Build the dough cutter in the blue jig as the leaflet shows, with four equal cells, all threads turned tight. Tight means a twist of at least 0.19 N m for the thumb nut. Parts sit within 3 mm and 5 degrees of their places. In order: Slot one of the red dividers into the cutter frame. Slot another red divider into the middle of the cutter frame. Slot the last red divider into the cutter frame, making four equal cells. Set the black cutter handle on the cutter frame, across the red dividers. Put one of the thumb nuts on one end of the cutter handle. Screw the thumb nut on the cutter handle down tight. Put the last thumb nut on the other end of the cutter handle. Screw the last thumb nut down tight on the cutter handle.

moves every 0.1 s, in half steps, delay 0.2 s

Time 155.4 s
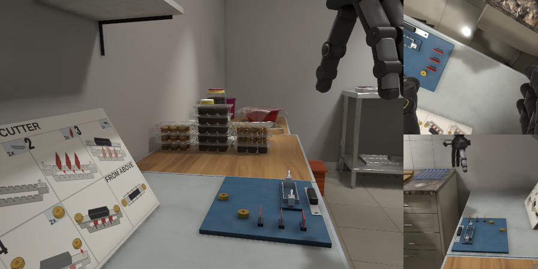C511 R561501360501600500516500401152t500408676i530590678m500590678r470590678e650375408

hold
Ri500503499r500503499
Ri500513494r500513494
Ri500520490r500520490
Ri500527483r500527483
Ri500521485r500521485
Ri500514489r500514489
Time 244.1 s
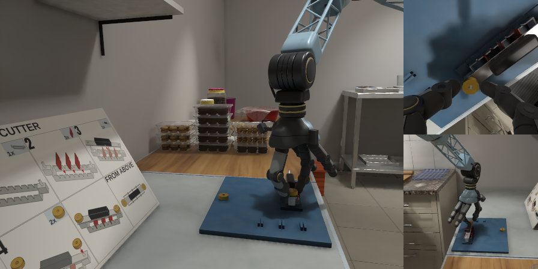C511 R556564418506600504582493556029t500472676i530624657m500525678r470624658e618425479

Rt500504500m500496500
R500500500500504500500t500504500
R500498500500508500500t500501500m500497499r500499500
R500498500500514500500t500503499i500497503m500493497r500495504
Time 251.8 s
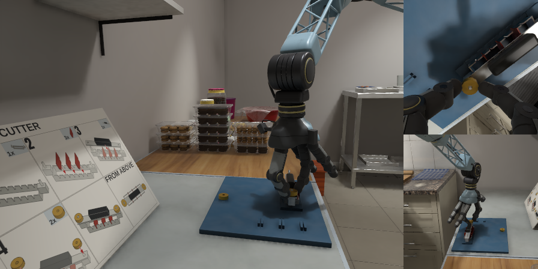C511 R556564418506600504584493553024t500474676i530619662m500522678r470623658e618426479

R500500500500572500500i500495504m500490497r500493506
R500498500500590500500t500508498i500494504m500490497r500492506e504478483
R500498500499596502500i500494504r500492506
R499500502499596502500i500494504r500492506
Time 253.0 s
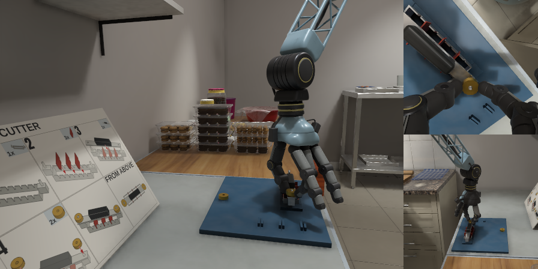C511 R556565418503600494544493411021t500476676i530601674m500521677r470601674e620411465

Ri500497501r500497501
R500500500500498500500t500505498m500493498
R500500500500490500500t500502499i500501500m500497499r500501500
R500500500500476500500t500499500m500499500r500502499
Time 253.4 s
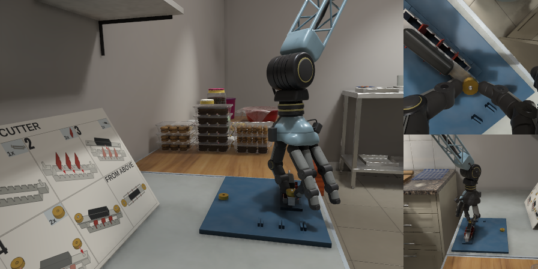C511 R556565418503600494544493411022t500476676i530597676m500521677r470596676e620411465

R500500500500448500500m500501500
R500500500500420500500t500499500
R501500498500406500500t500499500m500501500r500501500
R501500498500404500500t500498500m500501500e495536537
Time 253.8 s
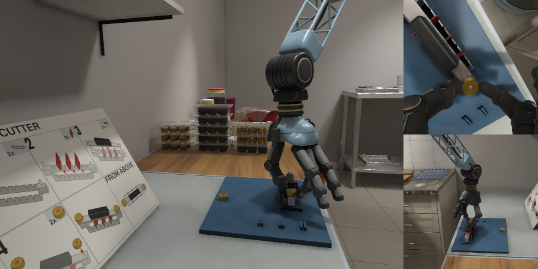C511 R556565418505600495574493433025t500474676i530599675m500523678r470598675e620415469

R501498498500404500500
R500500500501404498500
R501500498501404498500i500503498r500503498
R501500498500404500500i500512492m500501500r500514491e497528522
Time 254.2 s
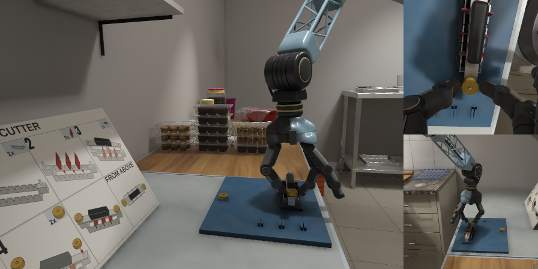C511 R556564418507600500600493498028t500473676i530599675m500524678r470599675e619422476

R502500501500410500500i500515491m500502500r500516490
R500500500500444500500i500516489r500516489
Ri500513490r500512491
R500500500500498500500i500505496r500509493
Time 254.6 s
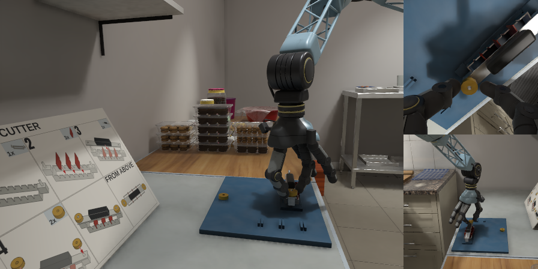C511 R556564418506600504583493555029t500472676i530615665m500525678r470614665e618426480

Ri500506495r500506495
hold
Rt500502500i500507494m500499500r500502498
R502500501500502500500t500504500m500496500
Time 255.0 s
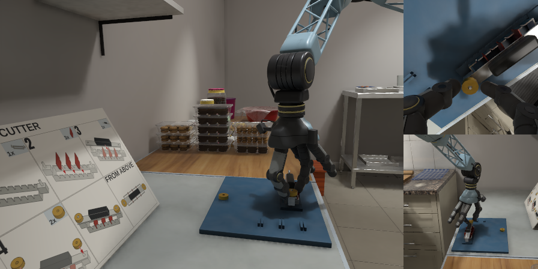C511 R556564418506600504582493556030t500472676i530618663m500525678r470623658e618426480

Rt500503499i500504496m500496499r500500501
R500500500500504500500t500506498i500498501m500492497r500494505
R500500500500508500500t500508497i500493506m500490496r500493506
R500500500500514500500i500492506r500489508
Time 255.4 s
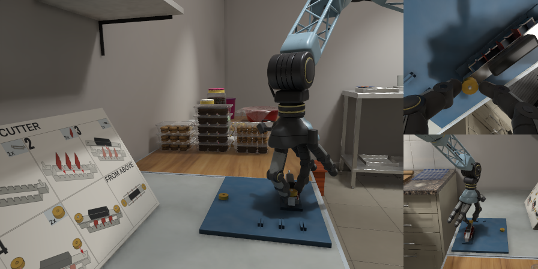C511 R556564418506600504583493555023t500475676i530622659m500521677r470623658e618426480

R500500500500524500500i500492506m500491498r500494505
R500500500500552500500i500492506r500496503e500490493
R500498500500582500500i500492505
R500500500500596500500i500492505r500498501
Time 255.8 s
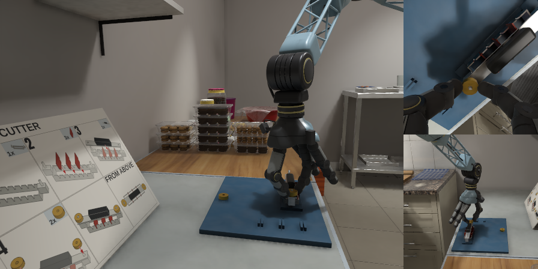C511 R556565418507600503591493542021t500476675i530614666m500521677r470610669e618425479

R500500500499598502500i500492505e505472477
R499500502499598502500i500492505
R499498502500598500500i500492504r500497502
R500500500500598500500i500495502r500495503e505468470
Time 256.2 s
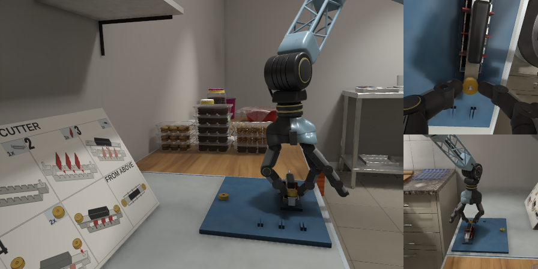C511 R556565418506600497593493464021t500476675i530603673m500521677r470608670e619419474

R502500501500592500500i500497501r500496502
R502498501500558500500i500496501
R500500500500522500500m500491497r500498501
Ri500498501r500496502
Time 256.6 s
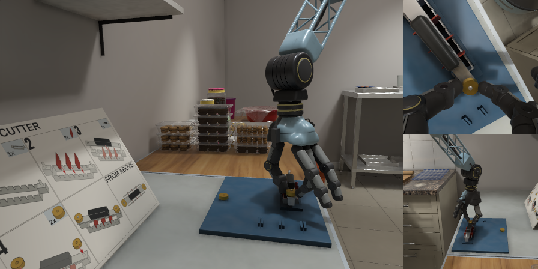C511 R556565418504600494555493417022t500476675i530597675m500521677r470603673e620413467

hold
R501500498500498500500t500505499m500493498r500498501
R501500498500496500500t500502499m500498499r500501499
R500500500500492500500t500499500m500501500r500503499
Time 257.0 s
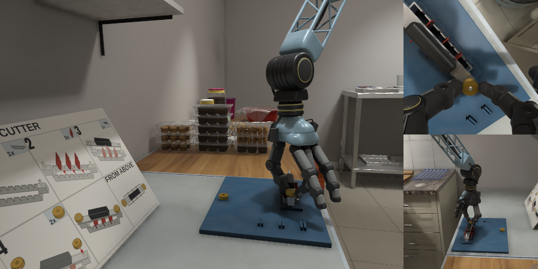C511 R556565418504600494554493416022t500476675i530595676m500521677r470600674e620413467

R498502499500484500500
R500502500500472500500t500499500m500501500
R500502500500444500500t500499500m500501500
R500502500500418500500t500499500i500502499m500502500r500501499
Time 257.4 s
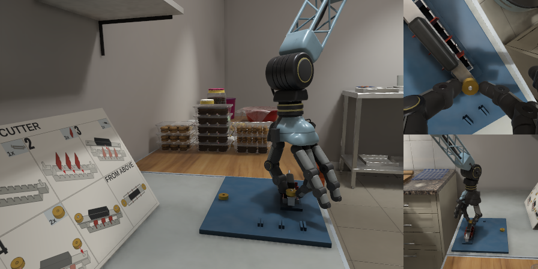C511 R556565418504600494562493422025t500474675i530595676m500522677r470603673e620413468

R500502500501406498500t500499500e495534533
R501500498501404498500r500501499
R501500498500406500500
R501500498500406500500i500511494m500501500r500508495e496528524
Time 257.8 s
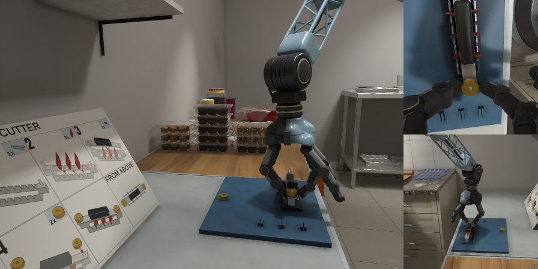C511 R556565418507600499598492480028t500473675i530596675m500524678r470604673e619421475

R500500500500422500500
R500500500500460500500
hold
Ri500509494r500507495
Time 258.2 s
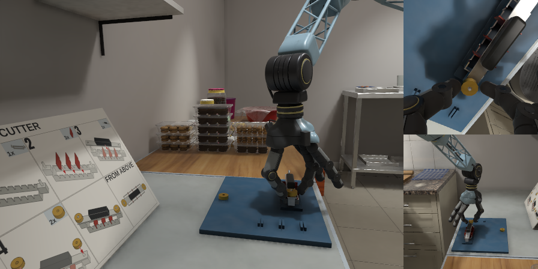C511 R556565418507600502594493532029t500473676i530606670m500525678r470611668e618425479

Rt500499500i500512492m500501500r500510492
R500500500500500500500t500502500i500516488m500498500r500512490
R501500498500498500500t500504500m500496500
R499502497
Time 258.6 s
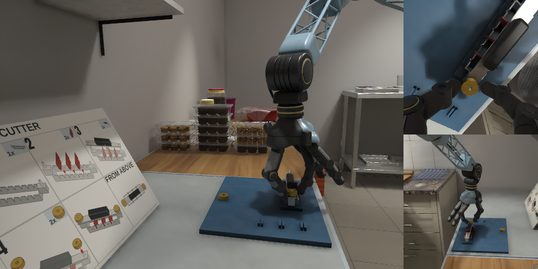C511 R556565418507600502594493532029t500473676i530618662m500525678r470620661e618425479

Rt500499500m500496500
R500500500500502500500t500499500m500500501
R500500500500504500500t500508498i500498502m500488496r500497502
R500500500500512500500t500518494i500495504m500475489r500493506
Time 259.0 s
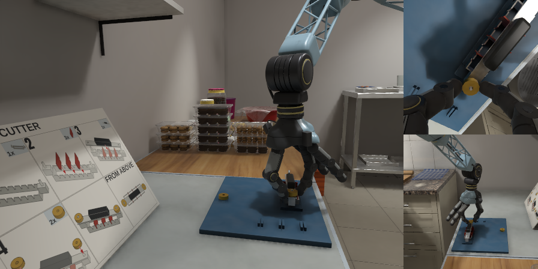C511 R556565417507600502594493532025t500474676i530624657m500522678r470624657e618425478

R500500500500524500500t500525490i500492506m500465482r500492506
R500498500500532500500t500523490i500492506r500492506
R500498500500534500500t500524490i500492506m500466483r500492506
R500498500500528500500i500492505r500492505
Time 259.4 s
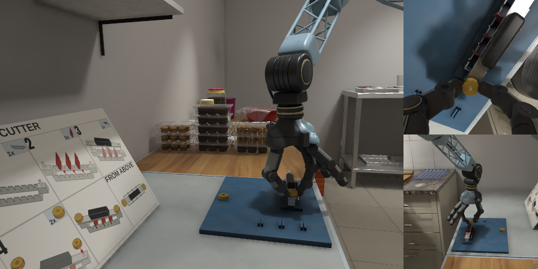C511 R556565417507600501598493517019t500477675i530617663m500520677r470616664e618424477

R500498500500516500500t500523490i500492505r500492505
Ri500492505m500465483r500492505
Ri500494504r500492505
Ri500494504r500492504
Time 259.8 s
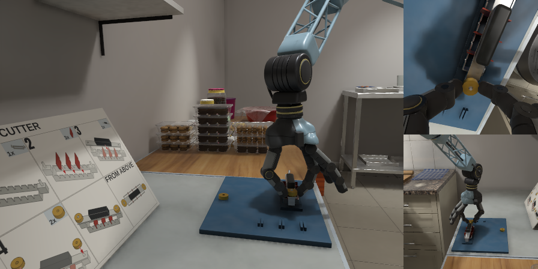C511 R556565417507600500600493504019t500477675i530607669m500520677r470606670e618423476

Ri500494504r500491504
Ri500493504r500493503
Ri500492504
hold
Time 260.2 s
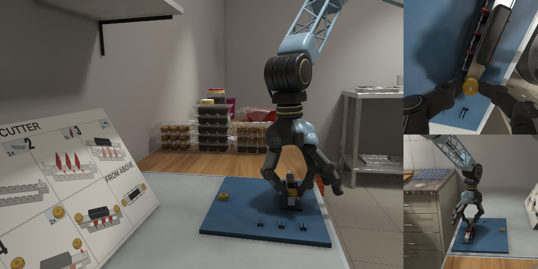C511 R556565417507600500600493505019t500477675i530601673m500520677r470597675e618423476

hold
R502498501500514500500e502498501
R502498501500528500500
R500498500500530500500
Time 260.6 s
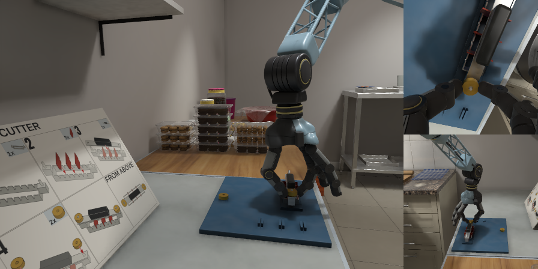C511 R556565417507600500600493501019t500477675i530595676m500520677r470595676e618423476

R500498500500526500500
R500498500500518500500
hold
hold
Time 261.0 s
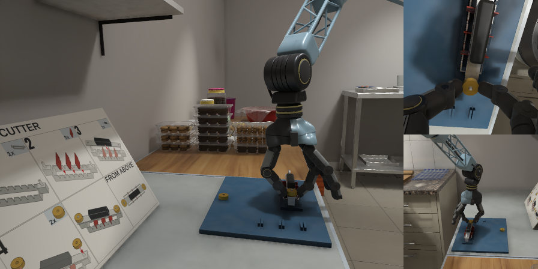C511 R556565417507600499598493483019t500477675i530594676m500520677r470595676e619421475

R503498499500518500500
R503498499500532500500
R500498500500524500500
R500500500500510500500
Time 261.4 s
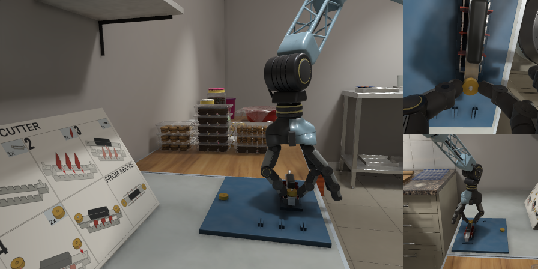C511 R556565417507600498596493472019t500477675i530594676m500520677r470595676e619420474

hold
hold
Rt500518493m500473488
Rt500506498m500490497
Rt500499500m500500501
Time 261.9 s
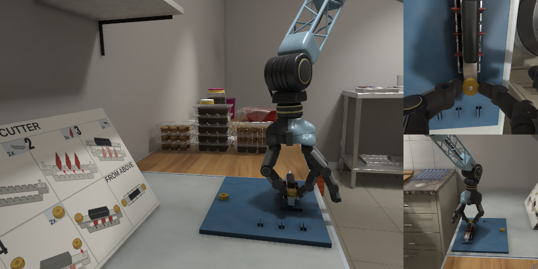C511 R556565417506600498595493469020t500477675i530594676m500520677r470595676e619419474

Rm500501500
hold
Rt500500499m500500499
Rt500498499i500502499m500503499r500502499
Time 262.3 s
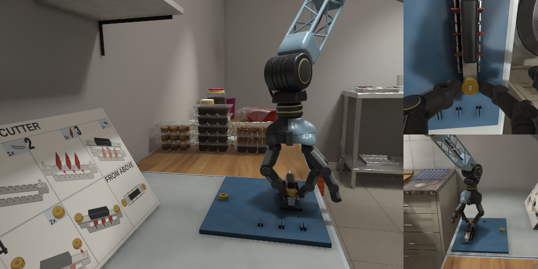C511 R556565417507600498595493468024t500475676i530594676m500522678r470595676e619419474

Rt500495500i500511494m500505500r500511495
Rt500494500i500517491m500506500r500516491
Rt500497501i500517490m500503501r500517490
R500496500i500515490r500515490
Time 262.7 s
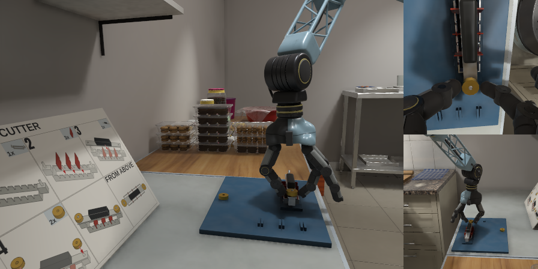C511 R556565417507600498594493468032t500471675i530604671m500527678r470604671e619419474

R500478500i500513490r500511492e508492506
R496460502500504500500i500510492r500509493e517482507
R471450512502520501500i500506495r500507495e514480500
R442452526501540503500i500503497
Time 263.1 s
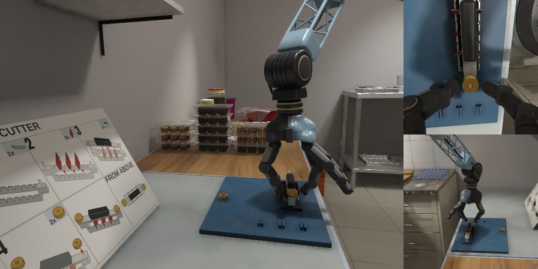C511 R556561417506600498594493467035t500470676i530621660m500528678r470620661e621417474

R419468535501554503500
R410486541502560504500i500501499
R404498540504564505500
R403506541504566505500
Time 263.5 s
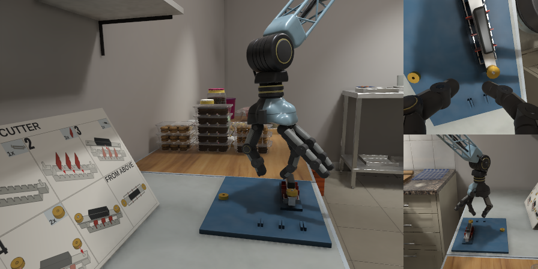C511 R540554424504600497576495435035t500470676i530624657m500528678r470625657e620417472

R405520542505566503500
R412536538505560503500
R440546525505540503500
R472544513503520502500
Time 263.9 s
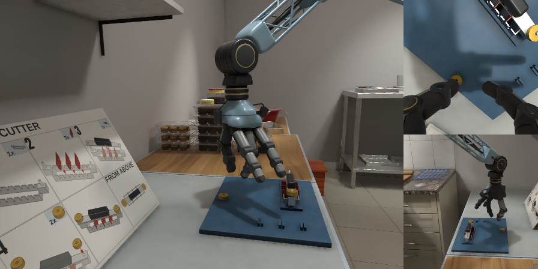C511 R520558433501600499538498407035t500470676i530624657m500528678r470624657e611426466

R492528504
hold
R501500498
hold
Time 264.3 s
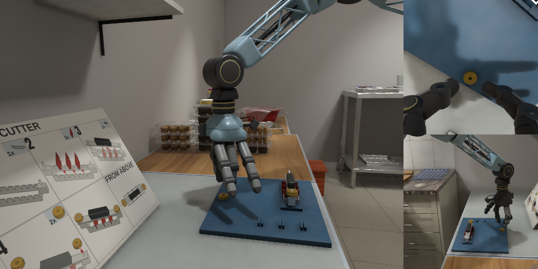C511 R516564435501600500529500404035t500470676i530624657m500528678r470624657e608430464

hold
hold
R498512499
R496526499e492520504
R496536499e489528505
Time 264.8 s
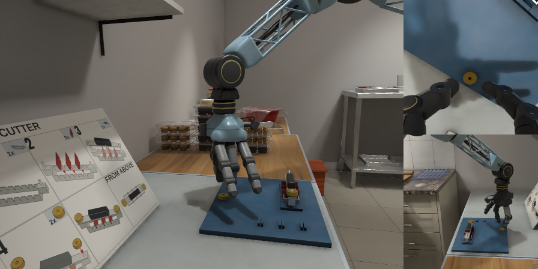C511 R516564435500600500529500404035t500470676i530624657m500528678r470624657e607431464

R498536499
R501530498
R501522498
hold
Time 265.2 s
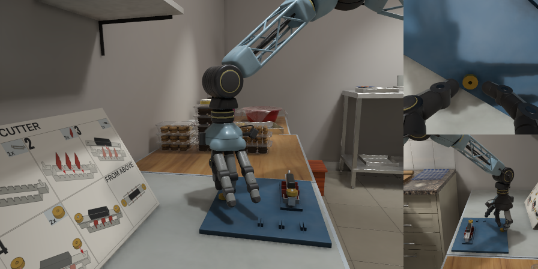C511 R516571434501600500529500404035t500470676i530624657m500528678r470624657e606435464

R499502502
R499502502
hold
Rt500502500m500498500
Rt500505500m500494500
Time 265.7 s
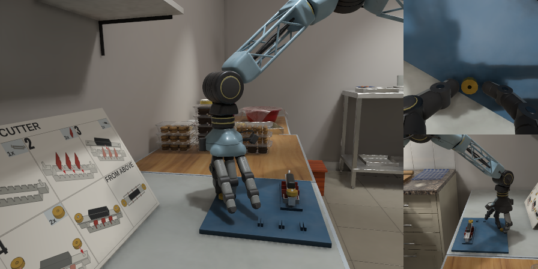C511 R516573434501600500529500404035t500470676i530624657m500528678r470624657e605437464

Rt500505500
Rt500505500
Rt500505500m500493499
Rt500505500m500493499
Rt500505500m500493499
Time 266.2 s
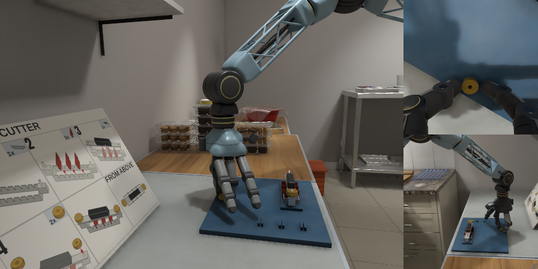C511 R516573434501600500529499404028t500475676i530624657m500526679r470624657e605437464

Rt500501500m500497499
Rt500504498i500498502m500493497r500499501
Rt500506497i500495504m500488496r500495505
R500498500t500507497i500493506m500487496r500492507
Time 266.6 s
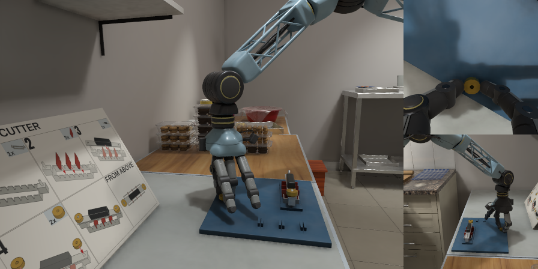C511 R516573434500600500529500404023t500478676i530624657m500524679r470624657e605437464

R500482500i500492506r500492507
R504462501500502500500i500492506r500492506
R519436508499512502500i500492506r500492506
R538422515500524500500i500492505r500493505
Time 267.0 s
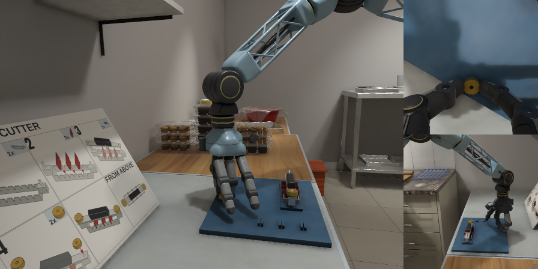C511 R516572434501600500529500404021t500478675i530618662m500522678r470618663e605436464

R561430528500538500500i500492505r500494504
R581452534500548500500i500492505r500497502
R593474540498556499500i500492504r500497502e557424512
R598486541498560499500i500492504r500497502e555434508
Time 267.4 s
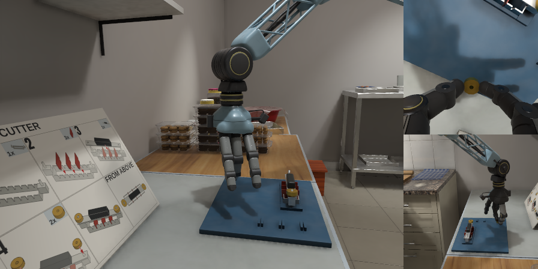C511 R523558438499600500513500401021t500478675i530608669m500522678r470609670e613421465

R597496542499560497500i500493504r500498501e551440503
R597498542499560497500
R595500541498560499500i500496502
R592500539500556500500r500498501
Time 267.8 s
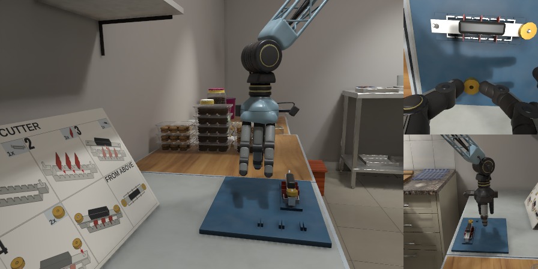C511 R546554447499600500465500406021t500478675i530598675m500522678r470605672e628402466

R571498530501544498500
R547498519499530497500r500497502
R524502511499514497500
hold
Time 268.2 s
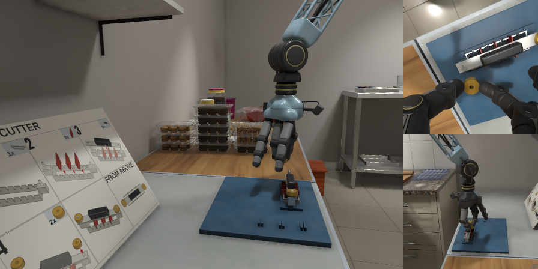C511 R562554454499600500435499424021t500478675i530595676m500522678r470604672e635395464

R501500498r500500499
hold
R501500498r500500499
R504508498r500495502
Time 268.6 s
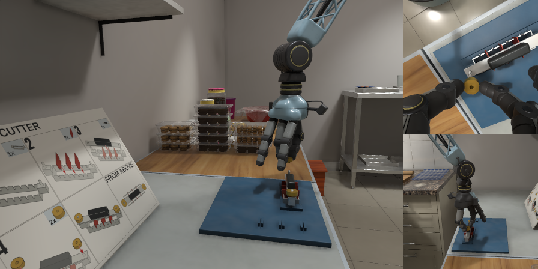C511 R565555456500600500430500428021t500478675i530594676m500522678r470601674e636394464

R509516497r500494503
R509520497r500494503
R505518496
R500516500
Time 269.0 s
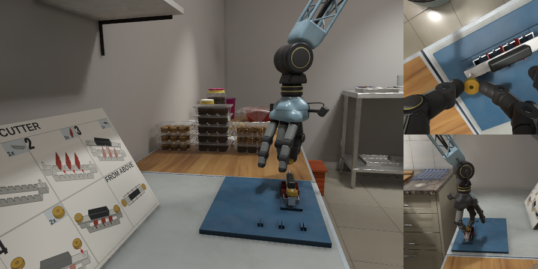C511 R567557455500600500430500428021t500478675i530595676m500522678r470597675e635395463

R498512503
R498508503
R496508502
R497506501
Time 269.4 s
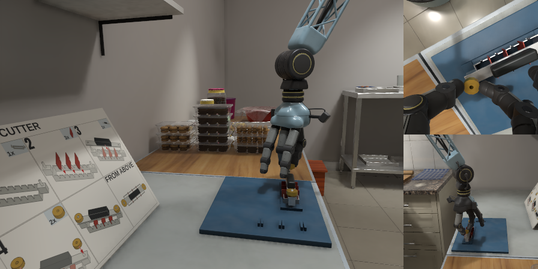C511 R567560455500600500430500428021t500478675i530595676m500522678r470595676e633396464

R499506502
R500506500
R500506500
hold
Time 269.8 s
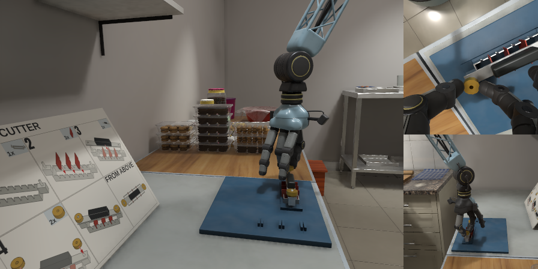C511 R566562455500600500430500428021t500478675i530595676m500522678r470595676e632398464

hold
hold
R501504498506500506500
R502506497508500510500
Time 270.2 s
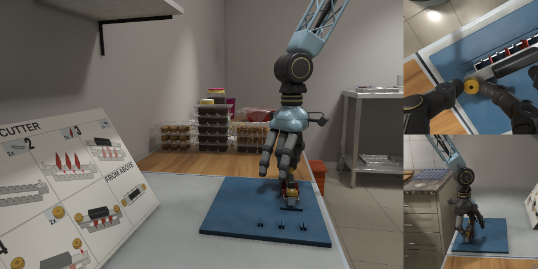C511 R566562455500600500430500428021t500478676i530595676m500522678r470595676e632398464

R502506497506500509500
R502508501502502504500
R500506500500512500500
R501502498500528500500
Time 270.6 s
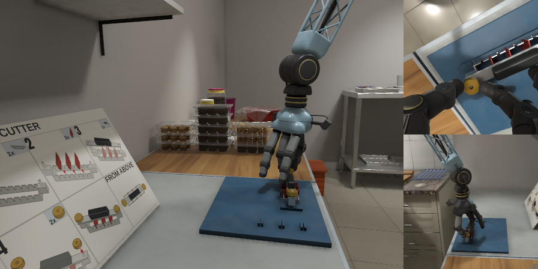C511 R567564455495600504430499428021t500478676i530595676m500522678r470595676e631396459

R501502498500556500500
R499502497500582500500
R499500497500594500500
R498500499500596500500e484500451
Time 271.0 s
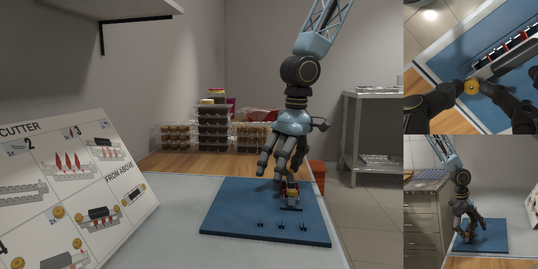C511 R567564455496600505412499452021t500478675i530595676m500522678r470595676e628395452

R498502499500598500500
R498502499500598500500
R498500499500596500500
R498500499500596500500
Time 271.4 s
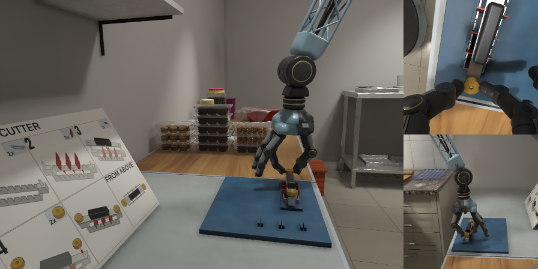C511 R567564455500600506401499513021t500478675i530595676m500522678r470595676e626396444

R498502499500596500500
R498502499502588501500
R498500499502556501500
hold
